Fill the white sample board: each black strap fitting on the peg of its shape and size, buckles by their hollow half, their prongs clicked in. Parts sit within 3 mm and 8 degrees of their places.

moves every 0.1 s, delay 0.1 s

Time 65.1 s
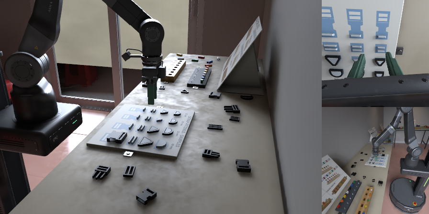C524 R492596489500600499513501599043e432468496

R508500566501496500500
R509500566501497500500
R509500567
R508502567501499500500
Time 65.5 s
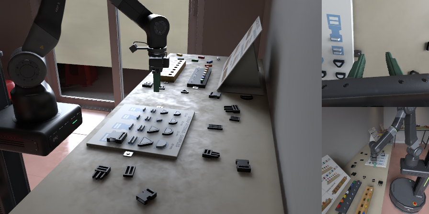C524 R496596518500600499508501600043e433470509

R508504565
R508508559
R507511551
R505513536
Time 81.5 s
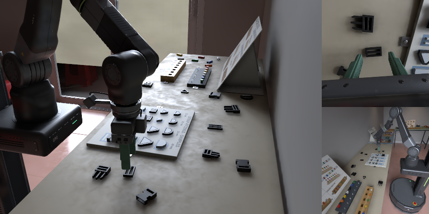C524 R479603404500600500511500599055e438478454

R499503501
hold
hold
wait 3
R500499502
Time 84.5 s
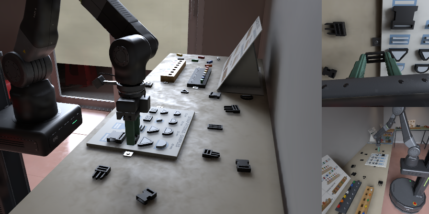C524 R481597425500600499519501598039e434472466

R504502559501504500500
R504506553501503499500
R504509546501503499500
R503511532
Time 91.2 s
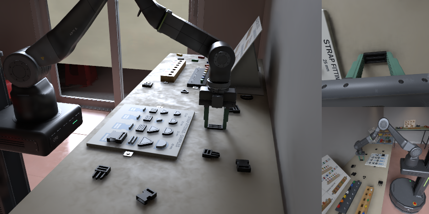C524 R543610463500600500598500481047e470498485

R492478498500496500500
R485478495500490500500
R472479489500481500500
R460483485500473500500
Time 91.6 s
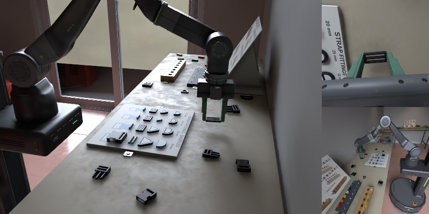C524 R540602462500600500599500489047e465492485

R450488481500466500500
R443494479500462501500
R441497479500460501500
R441499479500460500500
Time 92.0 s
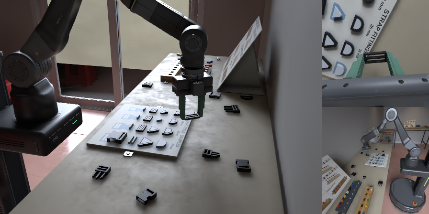C524 R519597453501600500593500537047e451480481

R441501478500462500500
R442503478499463501500
R447506480499466501500
R455509484500472501500
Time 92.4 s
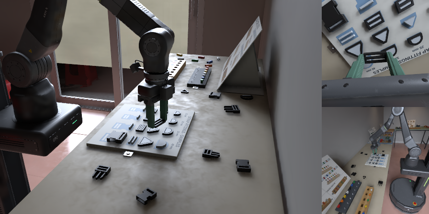C524 R494597443501600500556499583047e438472476

R468511489500481501500
R481511493499488500500
R491509497499494500500
R497506500
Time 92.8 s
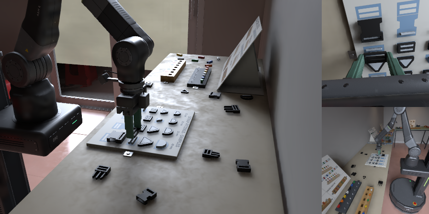C524 R479602438500600500527500596047e434470473

R499503501
hold
hold
hold
R500502500
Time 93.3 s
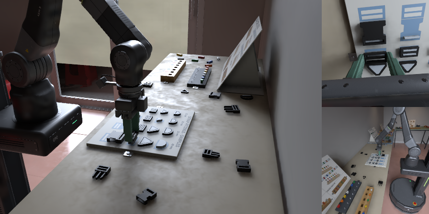C524 R478604438500600500526500597047e435471473

R500504500
R499504501
R499504501
R499504500
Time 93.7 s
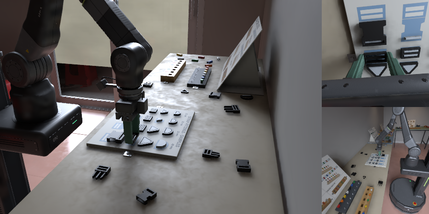C524 R478605438500600500526500597047e436472472

R499504500
R499503500
R500502500500500500512
R500501500
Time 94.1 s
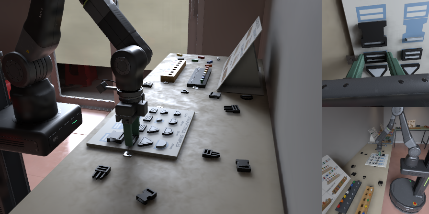C524 R478607438500600500526500597047e437473472

hold
hold
hold
hold
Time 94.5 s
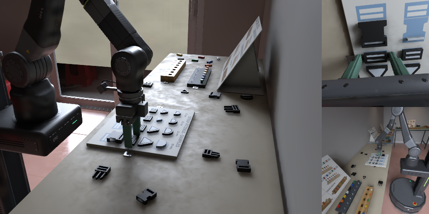C524 R479607438500600500526500597059e438473471

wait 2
R499492501
R499484500500499500484
R501481494500497500500
R503481485500492500500
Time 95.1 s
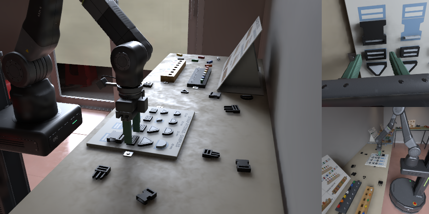C524 R479603437500600500525500597059e435471472

R506484471500484500500
R509487457500477500500
R513493446500471500500
R514497440499466500500
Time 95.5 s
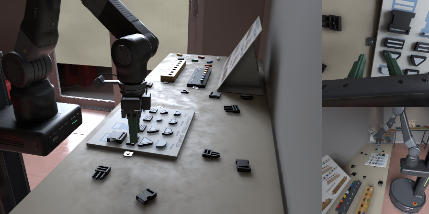C524 R482597425500600500503500600043e434472468

R515500438499464500500
R514503439500463500500
R513508444500466500500
R511511452499470499500
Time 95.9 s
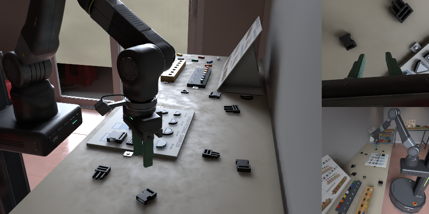C524 R489598395500600501446499584043e441481452

R508512467499478499500
R504512481499487500500
R502510492499494500500
R501507499
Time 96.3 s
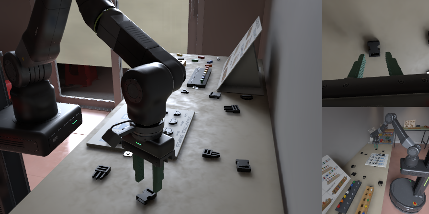C524 R492604382500600501424499565043e446490442

hold
hold
R499499501
hold
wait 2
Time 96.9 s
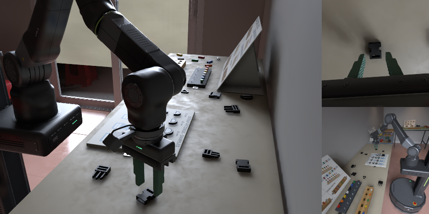C524 R493605382500600500424500565043e447492441

R500499502
hold
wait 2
R500504502500501500500
R500509502500502500500
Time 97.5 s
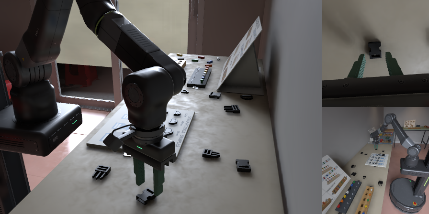C524 R493605382500600500424500565043e447492441

R500511501
R500508501499501500473
R499504501
R499501501
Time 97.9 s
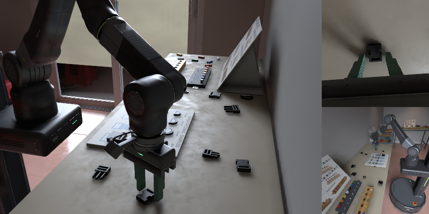C524 R493609382500600500425500567043e449494440

hold
hold
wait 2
R499492501
R499484502
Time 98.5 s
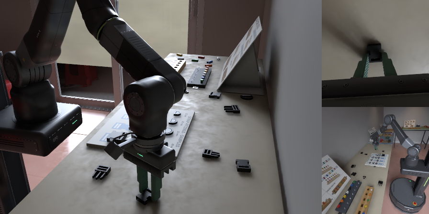C524 R493610382500600500425500567028e449494440

R499478508500502499500
R499477516500505499500
R497479530500511500500
R496483542500516501500
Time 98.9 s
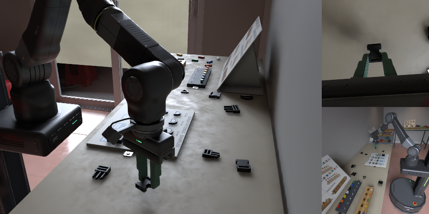C524 R493602385501600500428501569028e445488444

R496488553500519500500
R495494560501520500500
R495497562501520500500
R495498562501520500500
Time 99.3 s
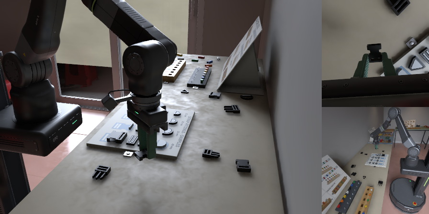C524 R491597407500600499450501586028e440478458

R495499562501520500500
R495500562500519500500
R495500562500518500500
R494499562501517500500
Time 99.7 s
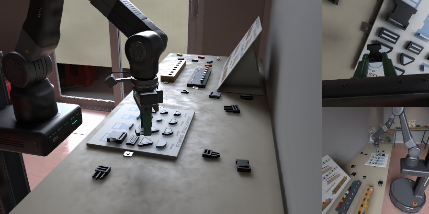C524 R489596434500600499478501597028e436472473

R494499562501517500500
R495500562501516500500
R495500562501515500500
R495502560501514500500
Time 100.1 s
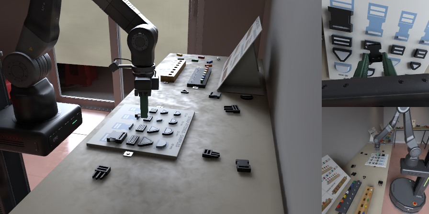C524 R486597462500600499503501600028e431468486

R495506555501512500500
R496509547501510500500
R498511533501508499500
R499511520501505499500
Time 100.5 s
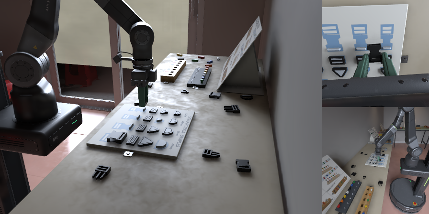C524 R484598484500600499520501598028e429467496

R499509509
R500506502
R500503499
hold
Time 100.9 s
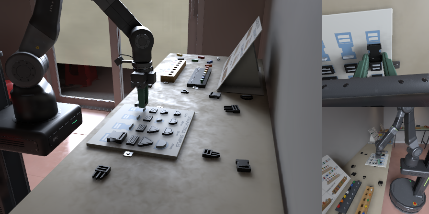C524 R484603491500600500526500596028e431468499

hold
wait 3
R499500499
hold
hold
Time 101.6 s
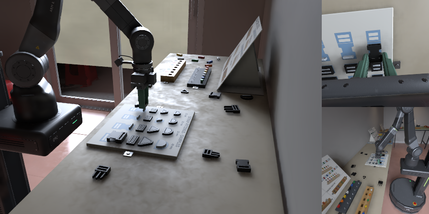C524 R484603491501600500526500597028e432468499

hold
R500501500
R500503500
R499504499
R499504499
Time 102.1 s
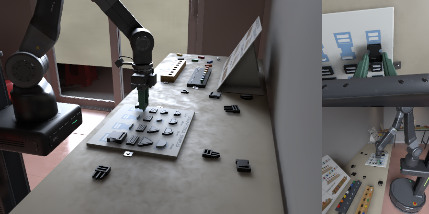C524 R484604491500600500526500596028e433469499

R499504500
R499504500
R499504500
R499503500
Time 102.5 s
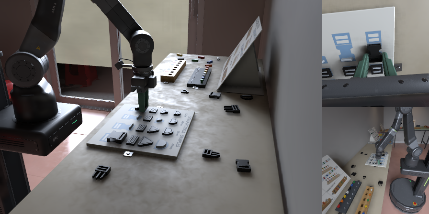C524 R484606491500600500526500596028e434469499

R499502500500500500512
hold
hold
hold
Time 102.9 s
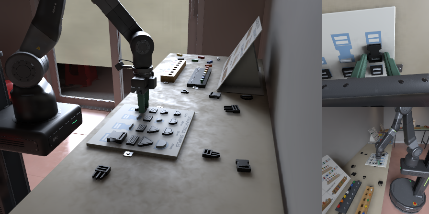C524 R484607491500600500526500597040e435470499

hold
hold
R500492500
R500484499500500500509
R503481494500503500500
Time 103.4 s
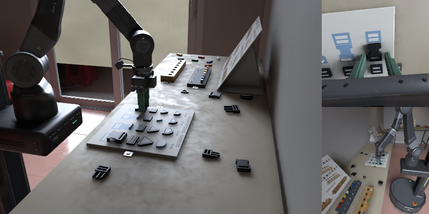C524 R484605491500600500526500597040e434469499

R509482488500507500500
R517485478500513500500
R525488467500519500500
R532492458500523500500
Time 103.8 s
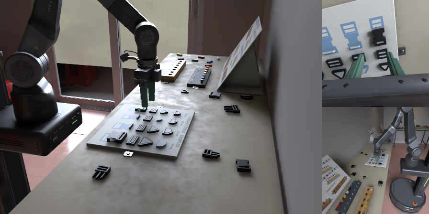C524 R489598484500600500540500591049e431468496

R536496453500525500500
R537499452500526500500
R537500452499525500500
R537499452499524500500
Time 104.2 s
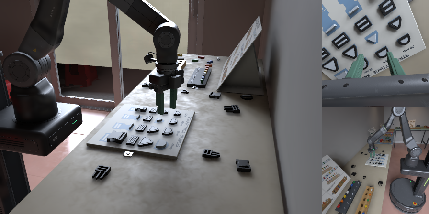C524 R506597463500600501572500569049e441473487

R537499452499523500500
R537500451500522499500
R537500452500521499500
R537499452499521500500
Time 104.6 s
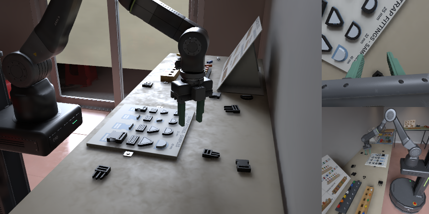C524 R523597442500600501591500540049e454483476

R537499452499520500500
R537501452500520499500
R536503453500519499500
R533508458499517499500
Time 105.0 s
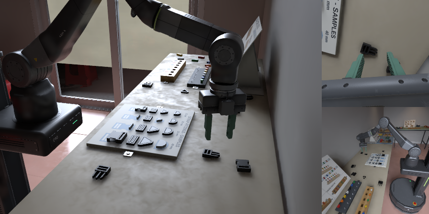C524 R540597421500600501599500510049e466497465

R528511464499514499500
R520513475499510499500
R512513485500506499500
R505509494
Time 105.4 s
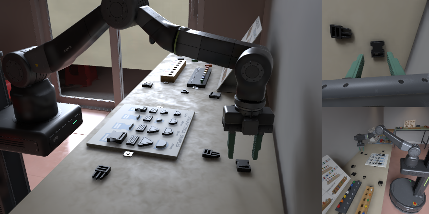C524 R551602407500600500600500491049e476516455

R501506499
R499503501499500500500
hold
hold
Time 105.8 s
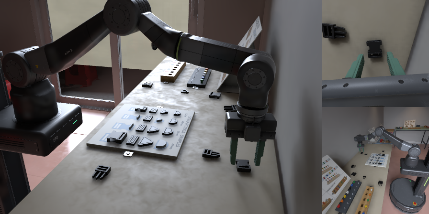C524 R552605406500600500599500490049e477520454

hold
hold
hold
R499499502
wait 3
R499504500
